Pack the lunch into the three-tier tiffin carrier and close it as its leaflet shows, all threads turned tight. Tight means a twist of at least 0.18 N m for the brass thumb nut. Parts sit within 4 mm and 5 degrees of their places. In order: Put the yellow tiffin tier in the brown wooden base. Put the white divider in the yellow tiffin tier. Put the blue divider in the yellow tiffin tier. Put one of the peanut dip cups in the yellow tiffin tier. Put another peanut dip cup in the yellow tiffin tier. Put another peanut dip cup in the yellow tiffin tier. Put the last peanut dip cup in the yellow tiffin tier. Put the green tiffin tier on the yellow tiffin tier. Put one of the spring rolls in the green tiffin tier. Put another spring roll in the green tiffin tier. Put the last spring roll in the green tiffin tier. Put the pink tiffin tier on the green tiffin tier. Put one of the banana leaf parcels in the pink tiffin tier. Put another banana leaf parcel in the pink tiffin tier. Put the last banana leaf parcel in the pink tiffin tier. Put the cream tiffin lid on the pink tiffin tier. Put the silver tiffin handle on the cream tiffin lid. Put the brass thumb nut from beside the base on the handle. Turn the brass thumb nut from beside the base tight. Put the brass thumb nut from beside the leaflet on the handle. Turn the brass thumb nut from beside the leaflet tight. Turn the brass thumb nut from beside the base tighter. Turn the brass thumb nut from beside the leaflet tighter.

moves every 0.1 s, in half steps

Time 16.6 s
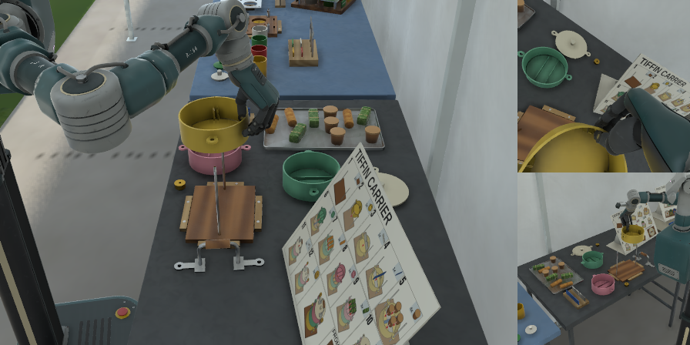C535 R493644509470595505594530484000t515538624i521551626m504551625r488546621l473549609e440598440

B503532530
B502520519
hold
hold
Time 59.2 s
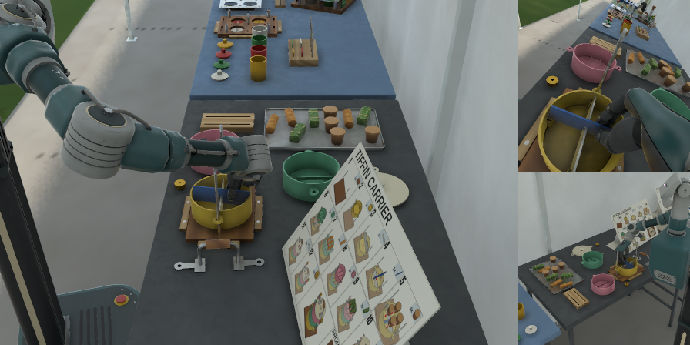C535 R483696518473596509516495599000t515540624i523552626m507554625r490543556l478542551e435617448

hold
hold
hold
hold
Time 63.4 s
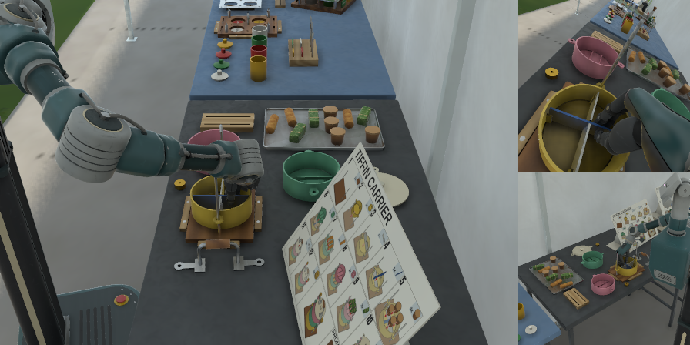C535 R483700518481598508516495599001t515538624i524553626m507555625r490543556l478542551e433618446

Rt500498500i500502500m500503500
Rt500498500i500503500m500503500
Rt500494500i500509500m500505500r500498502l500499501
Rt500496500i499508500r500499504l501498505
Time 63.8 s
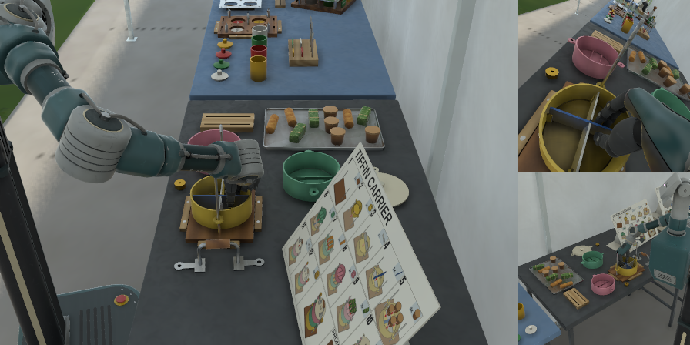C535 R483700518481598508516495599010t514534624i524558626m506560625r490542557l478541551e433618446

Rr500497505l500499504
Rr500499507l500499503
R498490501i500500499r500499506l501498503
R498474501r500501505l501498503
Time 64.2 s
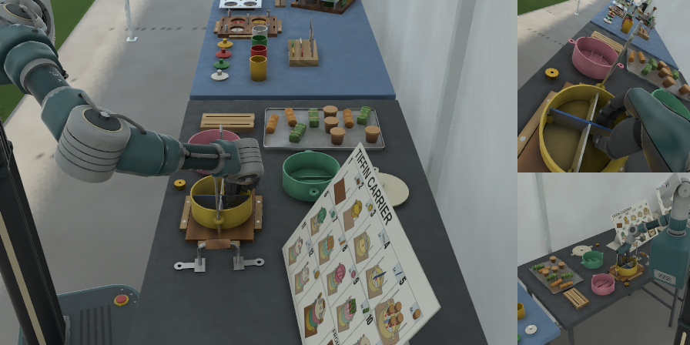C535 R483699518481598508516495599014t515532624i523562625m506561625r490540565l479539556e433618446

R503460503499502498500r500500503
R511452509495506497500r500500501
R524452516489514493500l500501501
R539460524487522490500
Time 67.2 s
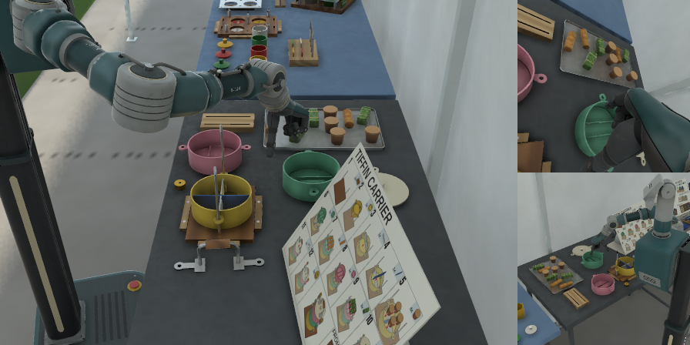C535 R514680548500599489554509583070t515488623i516602625m506544574r490540566l478539559e452609472

B540547500
B539546500
B536541499
B531535500
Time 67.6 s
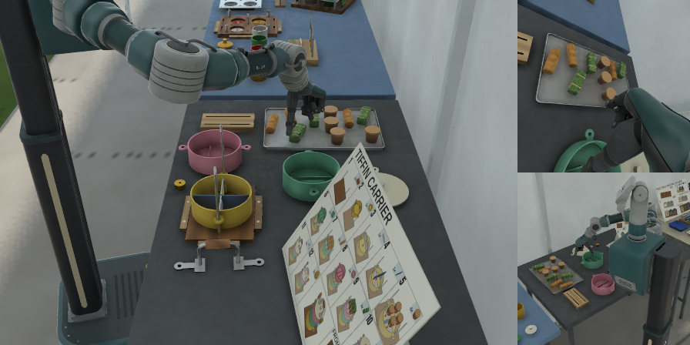C535 R526680571500599489554509583070t515488623i516602625m506544574r490540566l478539559e463609494

B524527500
B515518500
B506507499
hold
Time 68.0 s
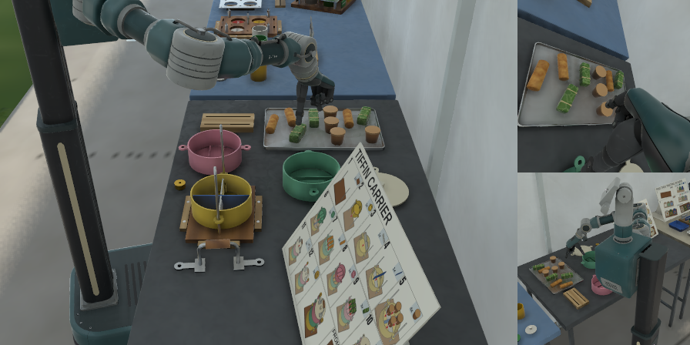C535 R531680581500599489554509583070t515488623i516602625m506544574r490540566l478539559e468609504

hold
hold
hold
hold
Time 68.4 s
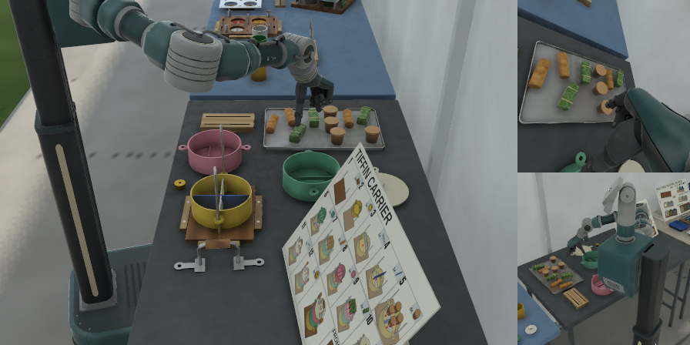C535 R530680580500599490555509583070t515488623i516602625m506544574r490540566l478539559e468609504

R497498503499500498500
hold
hold
hold
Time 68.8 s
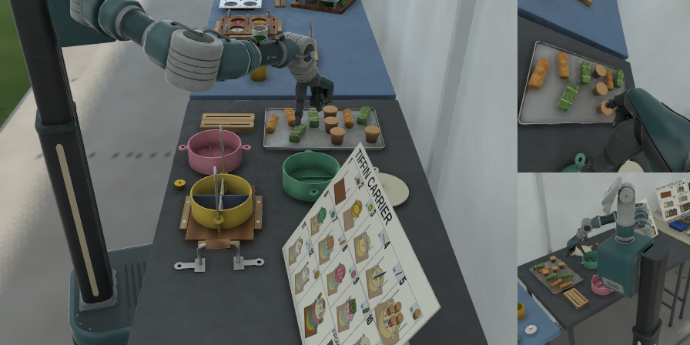C535 R530680580500599489555509583070t515488623i516602625m506544574r490540566l478539559e468609504

R508504509497506497500t500502500i499498500
R519510516495512494500t500507501i499493500
R532518525492518488500t500512501i500489500
R543522532490524482500t500515501i500492499
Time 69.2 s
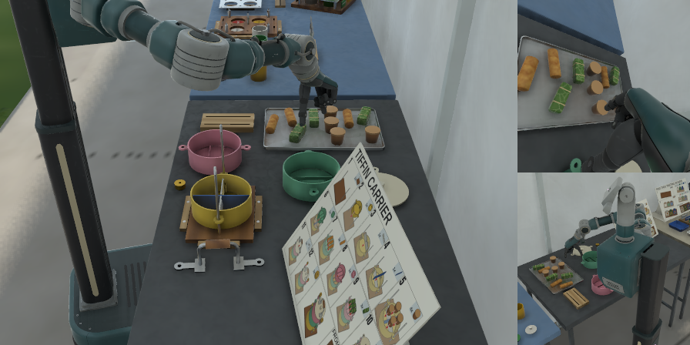C535 R535683583503599486562509578059t515495624i515594626m506544574r490540566l478539559e471610508

R548526538488528479500t500513500i500491499
R552528540488530479500t500512500i500495500
R549526539489530478500t500506500i500494500
R545522535492528478500t500502500i500497500
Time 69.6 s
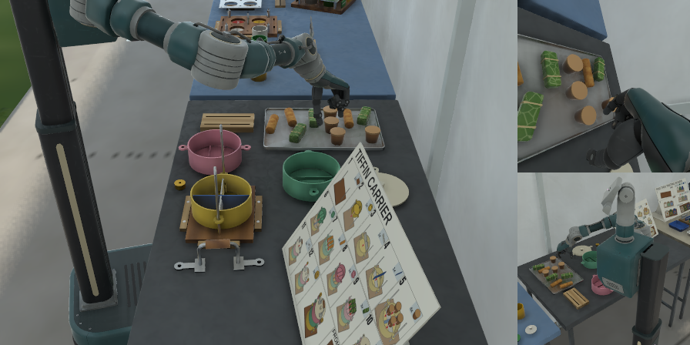C535 R546689591512596476578506563040t515509624i515585625m506544574r490540566l478539559e480616520

R533518527494520481500t500505500i500493500m500500499r500500498
R521512519495512488500t500501500i500498500m501500500r500500499
R511504509496506493500t500506500i500494500m500500499
Rt500499500i500502500m500500501r500500501
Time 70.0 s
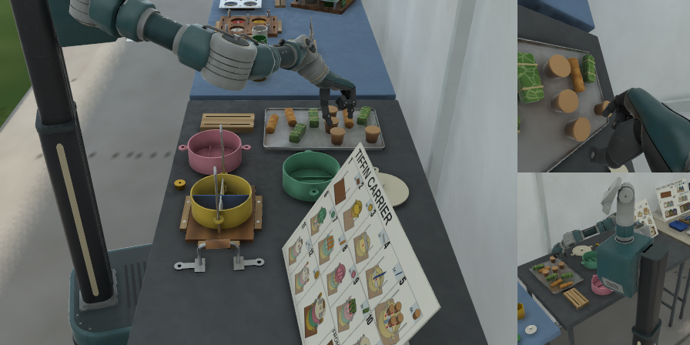C535 R552692595518594471584500554035t515512624i515580625m506544574r490540565l478539559e483620527

hold
R496498501500500500500i500503500
hold
hold
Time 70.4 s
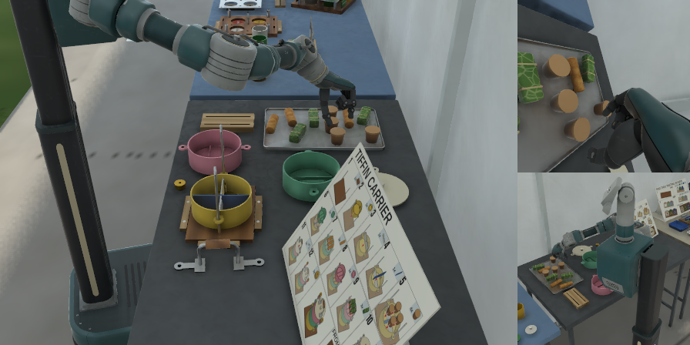C535 R552692594518594471584500554037t515511624i515582625m506544575r490540566l478539559e483621527

R498512501e502502506
R497526500e502508509
R496534501e501516510
R496536501e499518508
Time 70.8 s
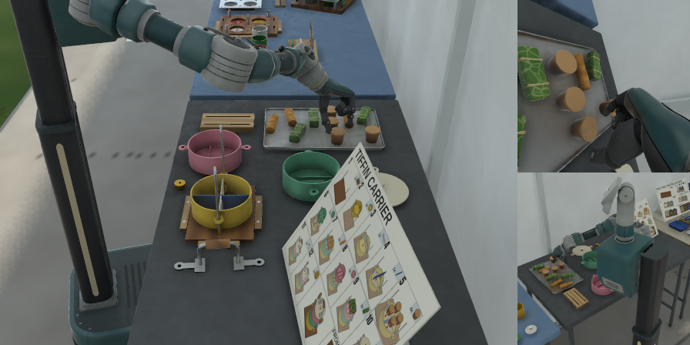C535 R552697594518594471584500554037t515511624i515582625m506544575r490540566l478539559e483622528

R497532500
R497526500
R497514500
hold
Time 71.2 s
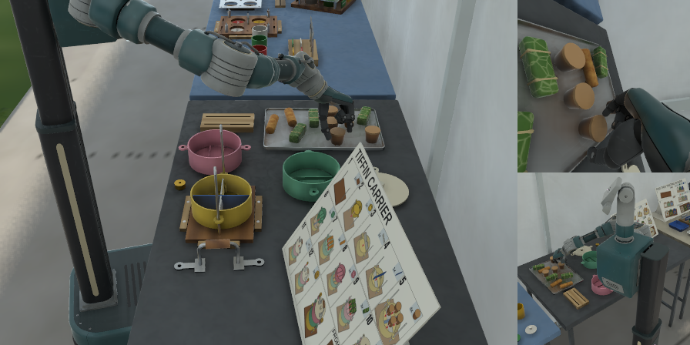C535 R552702594518594471584500554037t515511624i515582625m506544575r490540566l478539559e483625529

hold
R497498503t500503500i500497500
Rt500506500i500495500
Ri500495500
Rt500504500i500495500
Rt500504500i500495500
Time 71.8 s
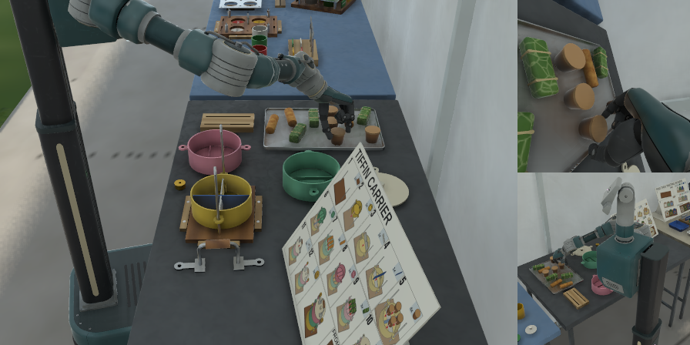C535 R552702594518594471584500554029t516516624i515577625m506544575r490540566l478539559e483625529

Ri500495500
Rt500504500i500495500
Rt500504500i500495500
Rt499500500i500499500
Rt500504499i500496499m500500499r500500499
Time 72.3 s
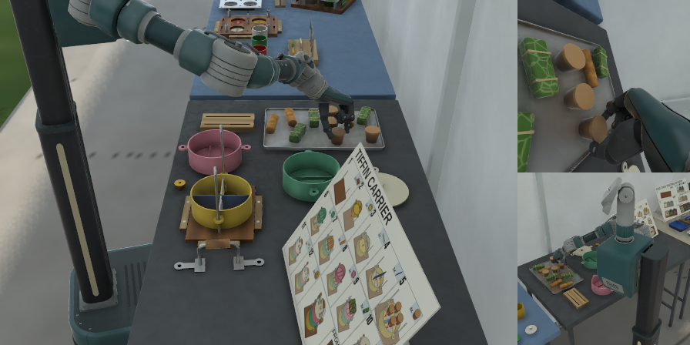C535 R552702594518594471584500554024t515519625i515573626m506544575r490540566l478539559e483625529

Rt500509498i501491498m500500497r500500497l501500498
Rt501513498i501488498
R498496501i501489498m500500497r500500497l501501497
R498484501t501512498i501488498m500500497r500500497
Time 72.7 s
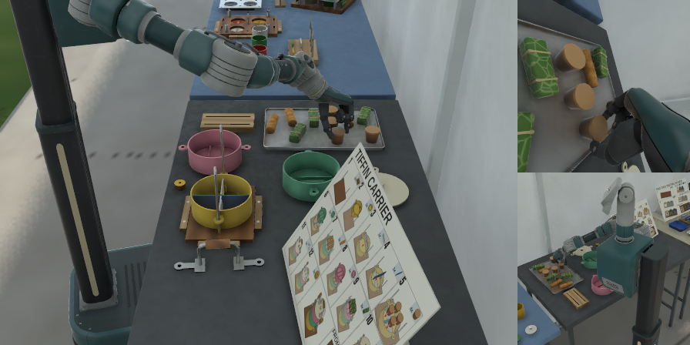C535 R552702594518594471584500554021t515521624i515571625m506544572r490540563l479539557e483625529

R498470501m500500497r500500497l501500498
R498462501m500500497r500500497l500500498
R498456501m500500497r500500497l500500498
R497448503
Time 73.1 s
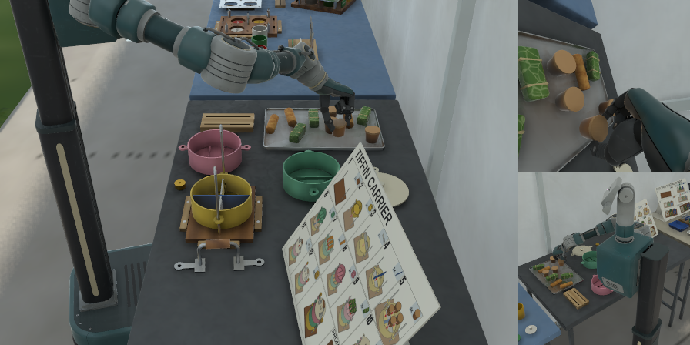C535 R552695594518594471584500554021t516521624i515571625m506544568r490540560l479540554e483622527

R498436501m500500497r500501497l500501498e501466486
R498418501e504460489
R498400501500502500500m500500497l500501498e502456487
R497392503e500450484
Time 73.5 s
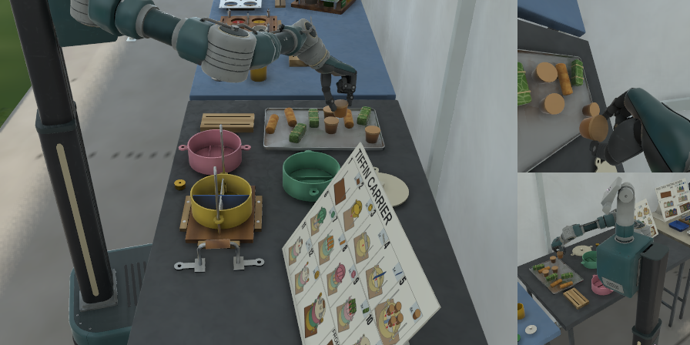C535 R552678594519594471585500553021t516521624i515571625m506544565r490541557l478541552e483614524

R497392500t500512498m500501498r500501499l500501499
R495392497
R489394493
R479400478501498502500r499502499
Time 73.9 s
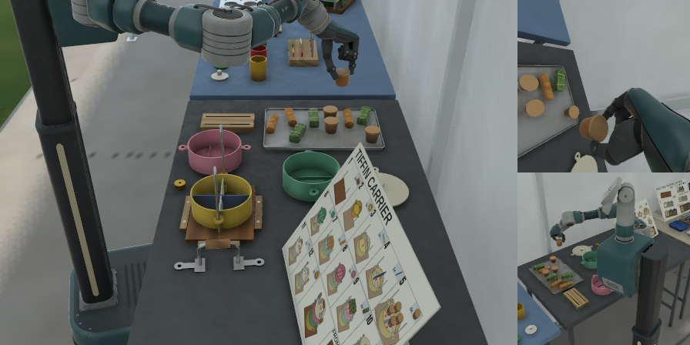C535 R551655593519594471585500553022t515521624i515571625m506545563r490541556l478542551e482604521

R465410462
R449432441500496500500
R438456427498496501500e439480426
R433478421500494503500e427488420
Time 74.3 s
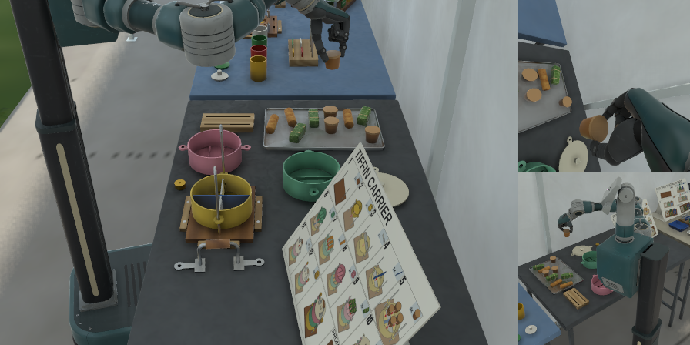C535 R542640581520594472583499556022t515521624i515571625m506545563r490543556l478542551e473599508

R431492419501494502500e417500421
R430500418500494500500e409504427
R430500418498496501500
R429500419500496503500
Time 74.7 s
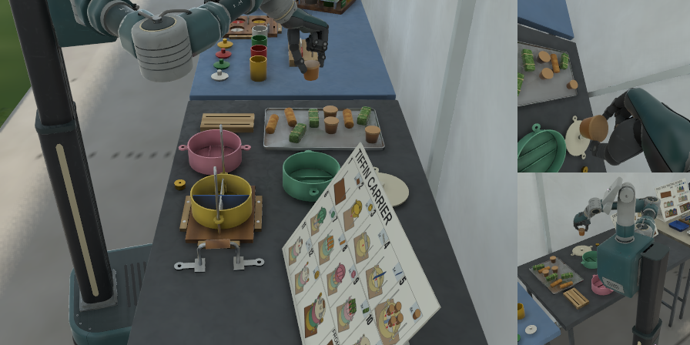C535 R527639563521594473581499559022t515521624i515571625m506545563r490543556l478542551e454599492

R429500419500494503500
R429498419500494500500
R429498419500494500500
R429500419500494503500
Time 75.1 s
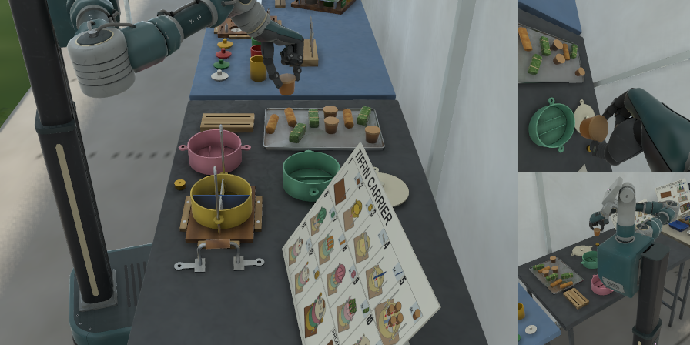C535 R512639545522594474578499563022t515521624i515571625m506545563r490543556l478542551e428600482

R430500418500494503500
R430500418500494500500e368514496
R429502419500494500500e373514505
R430512421501494502500e375514514
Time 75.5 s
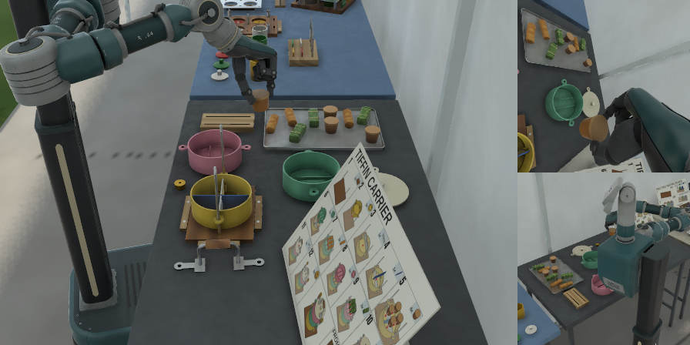C535 R498640527523594475575499566022t515521624i515571625m506545563r490543556l478542551e400602480

R434526425500494503500e389512521
R444546437e413512524
R459564451498498501500
R474578470498498501500
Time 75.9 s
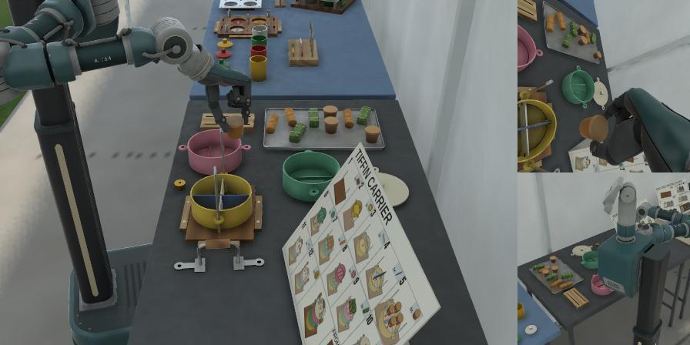C535 R486649513524594476573499568022t515521624i515571625m506545563r490543556l478542551e381604485

R484586485e482508507
R492588494500498500500
R497588500
R497588503e519506494
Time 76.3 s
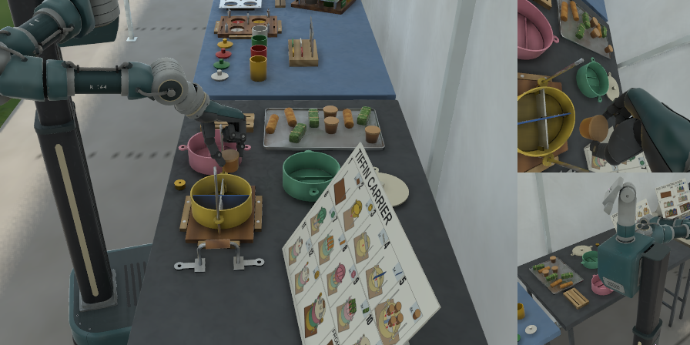C535 R484668510524594476572499569022t515521624i515571625m506545563r490543556l478542551e379605486

R498584504e520510493
R500564503e519512494
R500544503e513512497
R498522504498500501500e509508498
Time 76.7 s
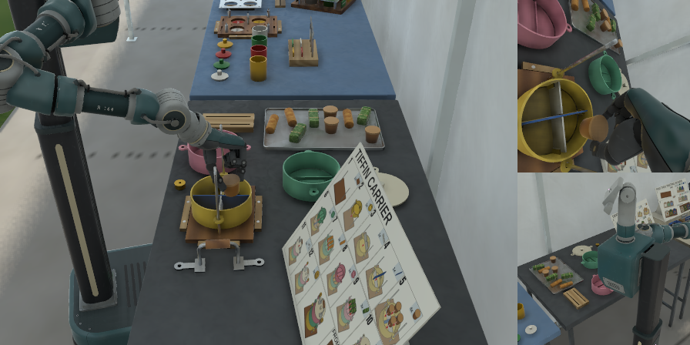C535 R484682510524594476573499569022t515521624i515571625m506545563r490543556l478542551e383608484

Re506498498
hold
hold
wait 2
R501500502
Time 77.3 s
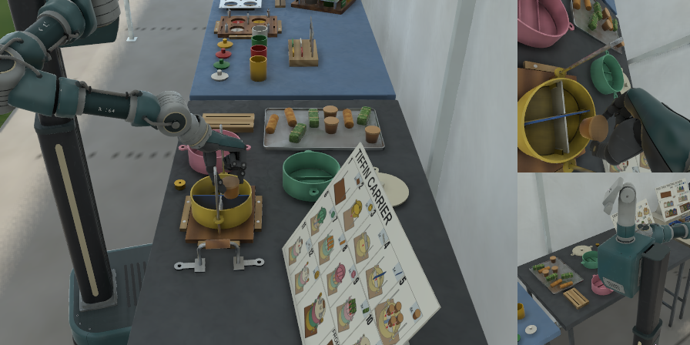C535 R484683511523594475573500569022t515521624i515571625m506545563r490543556l478542551e383608484

R503500503
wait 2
R500500503
hold
R500502503
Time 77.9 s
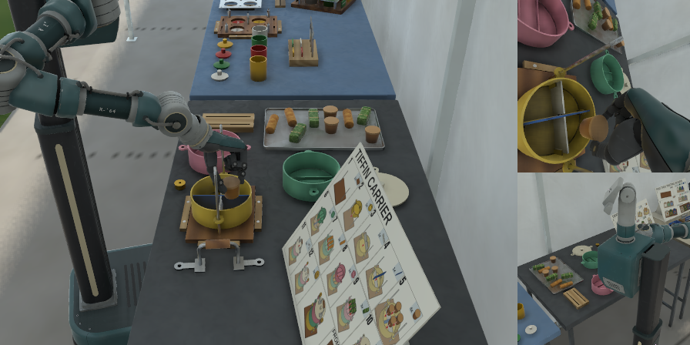C535 R484683510523594475573500569022t515521624i515571625m506545563r490543556l478542551e384608484

R504512505498498504500
R506526508495498507500
R505538506495498507500
R504544505497500505500e526512494
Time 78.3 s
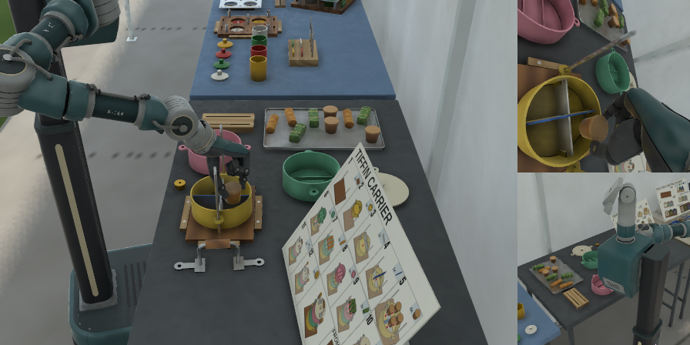C535 R485688511520594474572504570022t515521624i515571625m506545563r490543556l478542551e389608483

R501544504
R500540503
R497530503
R498522504
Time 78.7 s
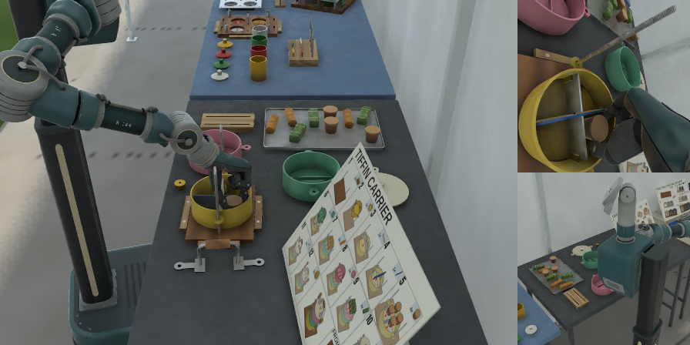C535 R485697511519595473572505569022t515521624i515571625m506545563r490543556l478542551e392610482

hold
R497506503
hold
hold
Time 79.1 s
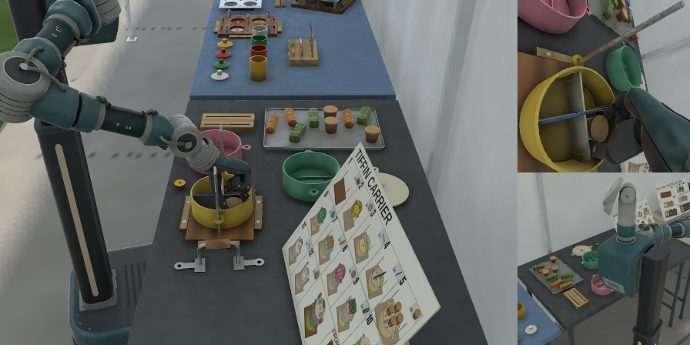C535 R485698511519594474572505569022t515521624i514570625m506545563r490543556l478542551e393611482

R500500503500500500500
hold
hold
R500498503
Rt500511498i501491498
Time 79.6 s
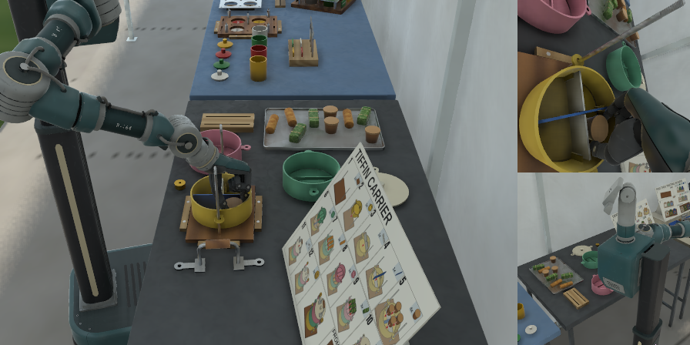C535 R485698511519595474572505569022t515521624i515570625m506545563r490543556l478542551e393611482

Rt500504499i501496499
Rt500499500i500501500
Rt500499500i500501500
Rt500499500i500502500
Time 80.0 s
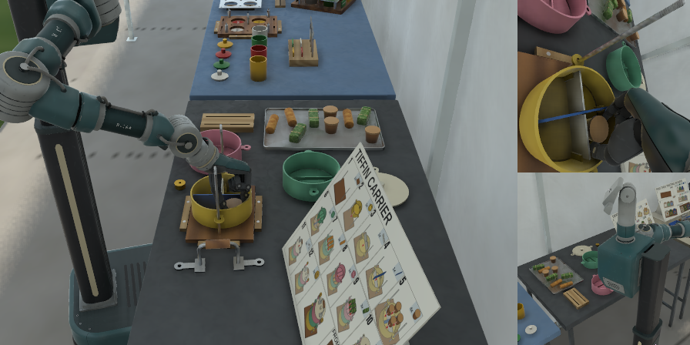C535 R485698511519595474572505569025t515519624i515571625m506545563r490543556l478542551e393611482

R501488504t500499500i500502500
R501472504498500501500
R508458509500502500500
R521452516503508497500t500501500i500501500m500499504r500499502l500499501
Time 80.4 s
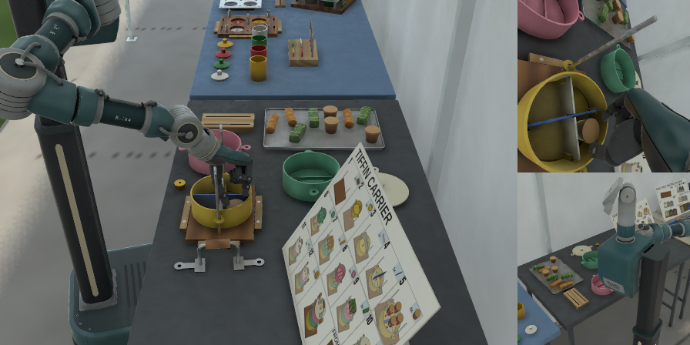C535 R487692512519595474573504568026t515518624i515573625m506545563r490543556l478542551e392609482

R547456528507518496500m500500506r500498506l501498505e520524499
R571464540512526495500m500500506r500499505l500499503e550526494
R583470548513532494500t500501500m500500506r500499503l501498505e580504489
R585472551515534493500m500499505r500500502l500499504e597484491
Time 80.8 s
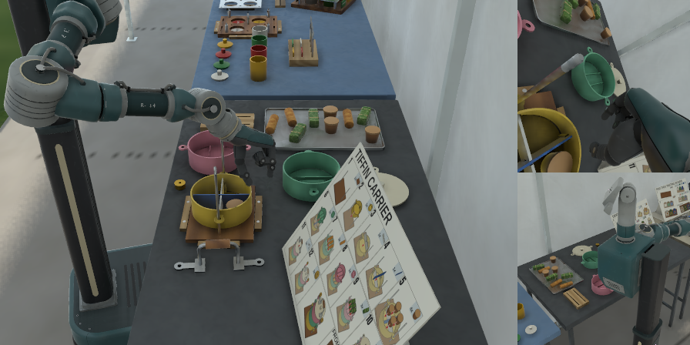C535 R501684521517596479585496553025t515519624i515574625m506544571r490541561l478540556e402612481

R580474558515534493500r500500502l501499504e604474496
R573480561515534493500m500500502r500500502e613464504
R565486568515534493500r500500502e617458511
R558494574516534494500m500500501r500500502l500500501
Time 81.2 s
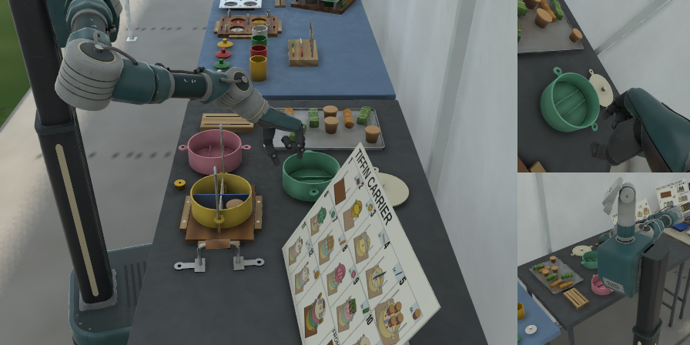C535 R516681534516598486595489530025t515519624i515574625m506544573r490541564l479539559e426605482

R555498580516536494500r500500502e618476534
R550500584515536496500
R545506587516534497500r500499501
R544508589516534497500r500499501
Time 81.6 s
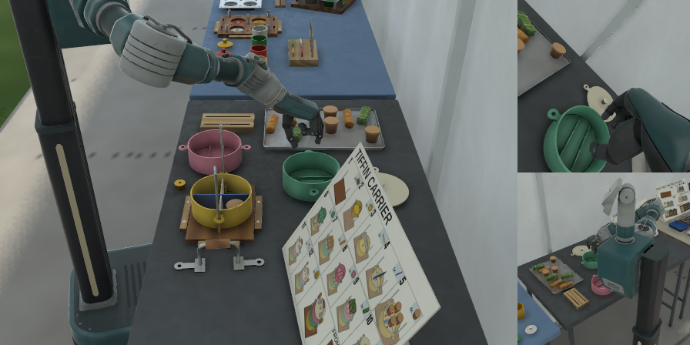C535 R527682552515599493599486503024t515519624i515574625m506543574r490541565l478539560e452600491

R540510590516534497500
R536512592514534498500
R535516594513534500500
R535516594514534501500e567550579
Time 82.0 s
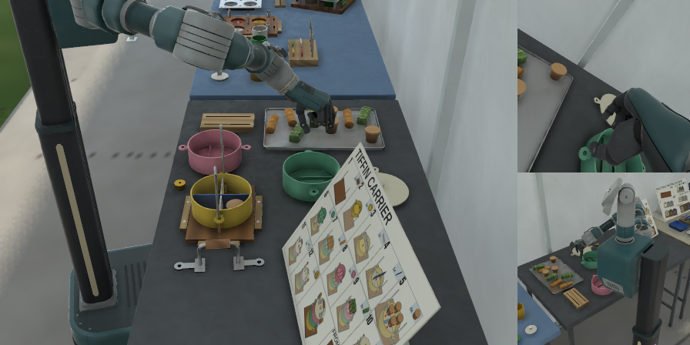C535 R536686572513599500596487477024t515519624i515574625m506543574r490540566l478539560e473602508

R535516594514534501500e557556580
R532520591514534501500e556540591
R535516594514534501500e554528601
R535516594514534501500e543528597
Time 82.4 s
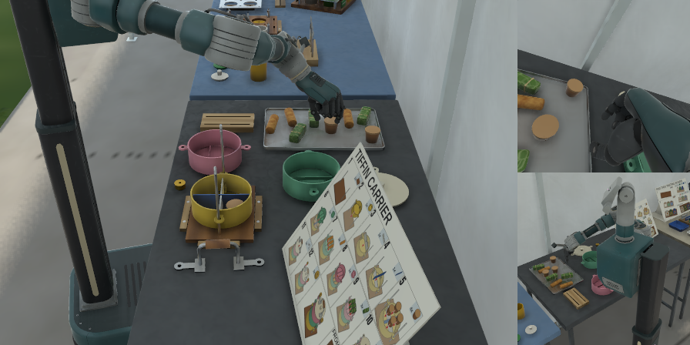C535 R544690592512599507587493452024t515519624i515574625m506543574r490540566l478539560e485611528

R531516589513532502500e535528596
R529514583511530504500
R523510564510524502500
R515508545507516502500
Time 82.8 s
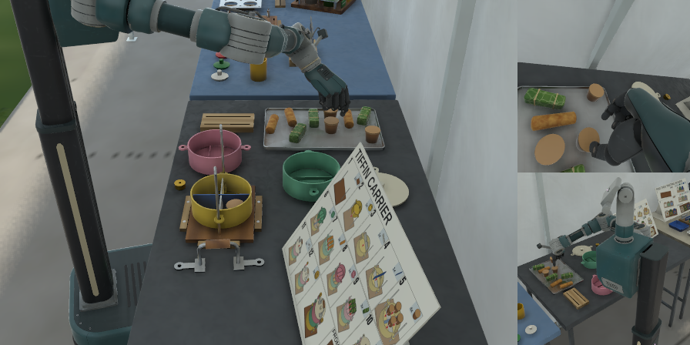C535 R550693608511599513576500435024t515519624i515574625m506543574r490540566l478539560e491617547

R507502523503508500500
hold
hold
hold
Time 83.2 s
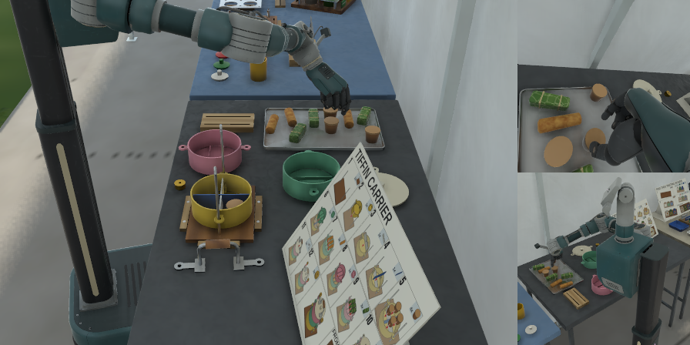C535 R551693610511599513574501433024t515519624i515574625m506543574r490540566l478539560e491618550

hold
hold
R496498501
hold
R497498500
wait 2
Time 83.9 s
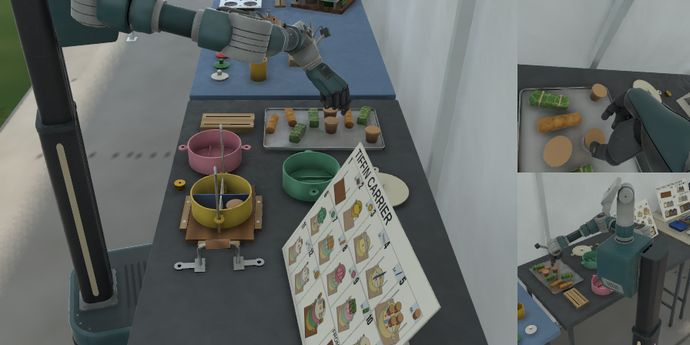C535 R551693610511599513575500433024t515519624i515574625m506543574r490540566l478539560e491618550

R496506501t500496500i500504500
R494512502t500492500i500508500
R493516504500502500500
R494516505
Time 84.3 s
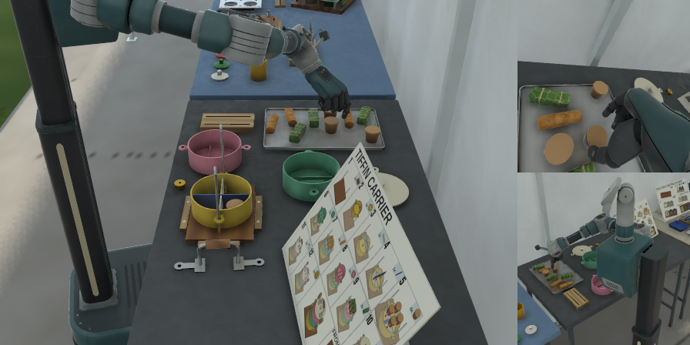C535 R550696610511599513574501433035t515513624i515581625m506543574r490540566l478539560e491619551

R495520504
R496524501500500497500
R496526501e498508507
R496522501
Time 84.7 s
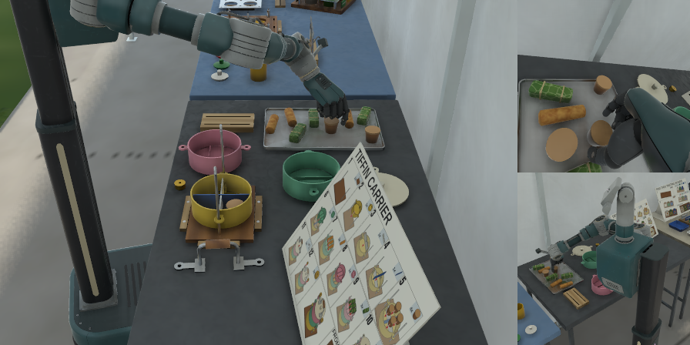C535 R550701610512598513574500433036t515512624i515582625m506543574r490540566l478539560e491622552

R498512501
hold
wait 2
Rt500506500i500495500
hold
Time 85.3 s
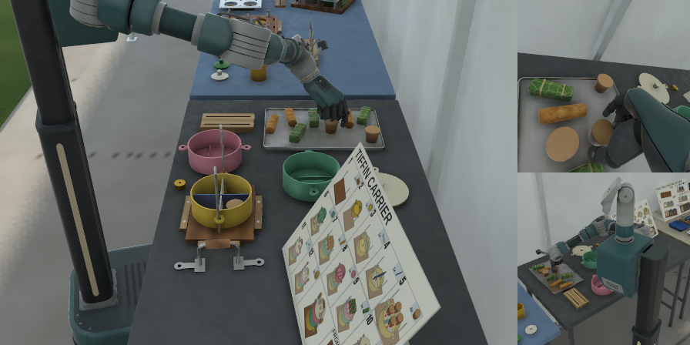C535 R550702610512598513574500433033t515514624i515580625m506543574r490540566l478539560e491622553

Rt500506500i500495500
Rt500504500i500495500
Rt500504500i500495500
Ri500495500
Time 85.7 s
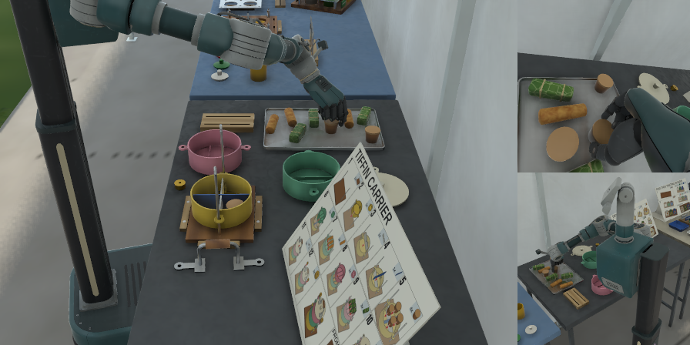C535 R550702610512598513574500433024t515519625i515574625m506543574r490540566l478539560e491622553

Rt500504500i500495500
Rt500500499i500499500
Rt500505499i501495499m500500499r500500499l501500499
Rt500507499i501493499m500500497r500500497l501500497
R498490501
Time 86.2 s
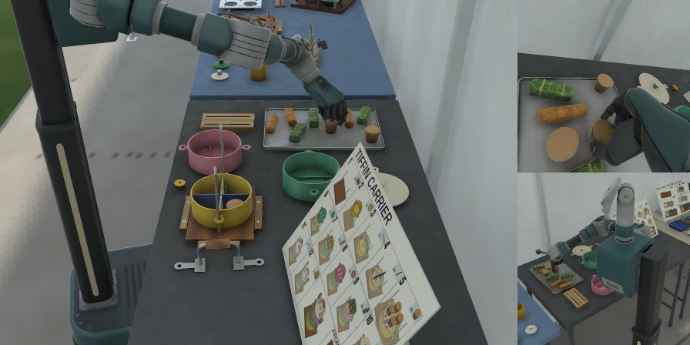C535 R550702610512598513574500433022t515521624i515572625m506543572r490540564l479539558e491622553

R498476501t500507499i500493499m500500497r500500497
R497464500t501508499i501492499m500500497r500500497l501500497
R495460497m500500497
R489460481498494501500t501509499m500500497r500500497
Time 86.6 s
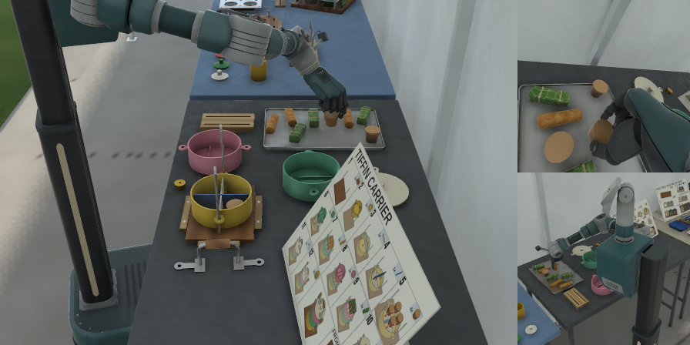C535 R549695610512598513574500433022t515521624i516572626m506543569r490540561l479539555e491619551

R481462459498486501500i501491498m500500497r500501497l500500498
R471464435498478501500m500500497e482464411
R464462418496470501500m500500497r500501498l500501498e470460394
R459460409496468501500t501510498r500501498e456460383
